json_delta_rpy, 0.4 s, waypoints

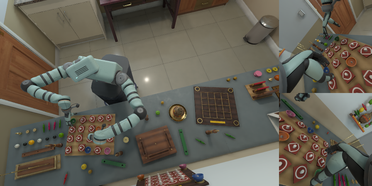R 501 -103 150, 0 0 -100, 100 0 0, 81, tips 13 -10 103, 20 89 104, 5 90 105. L 581 135 188, 0 0 -100, -26 97 0, 29, tips 13 -19 104, 20 -60 105, 5 -61 105. Base. Camera 522 520 1182, -32 -14 -94, -24 97 -7

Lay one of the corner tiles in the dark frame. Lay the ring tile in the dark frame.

{"right": {"position": {"x": -3.9, "y": 1.2, "z": -25.4}, "grip": 0.70, "thumb": {"thumb_x": 0.0, "thumb_y": 13.0, "thumb_z": 1.3}, "index": {"index_x": -0.1, "index_y": -19.3, "index_z": 1.1}, "middle": {"middle_x": 0.0, "middle_y": -17.1, "middle_z": 0.0}}, "left": {"position": {"x": 16.6, "y": -58.5, "z": -38.9}, "rotation": {"roll": 0.3, "pitch": 0.0, "yaw": 0.3}, "grip": 0.36, "thumb": {"thumb_x": -0.4, "thumb_y": 0.3, "thumb_z": 0.1}, "index": {"index_x": 0.0, "index_y": -0.6, "index_z": 0.1}, "middle": {"middle_x": 0.0, "middle_y": 0.6, "middle_z": -0.5}}, "base": {"forward": 0.2, "left": 0.1, "turn_left": 0.0}}
